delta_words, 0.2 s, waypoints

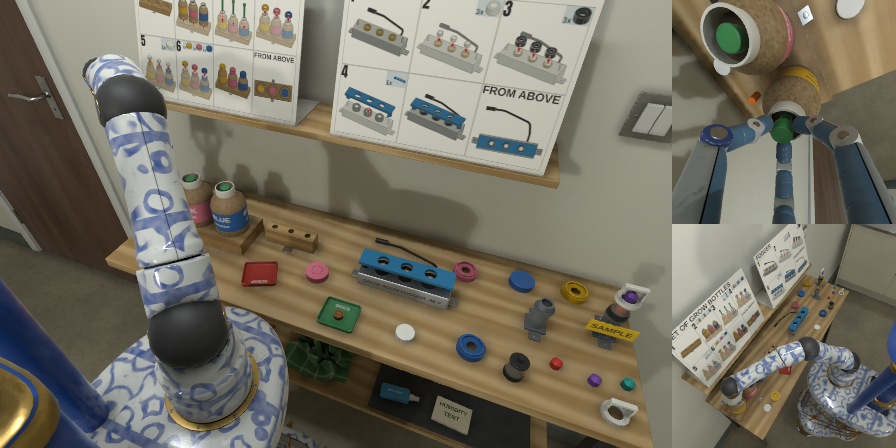R -466 558 868, 8 98 19, -98 10 -14, 23, tips 0 -22 147, 16 10 147, -16 9 147. Base. Camera 747, 0 66 75, 100 0 0

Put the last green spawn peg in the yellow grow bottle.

R right 1 up 12 near 1 open 13t500492499i509505499m492504500 B500500500
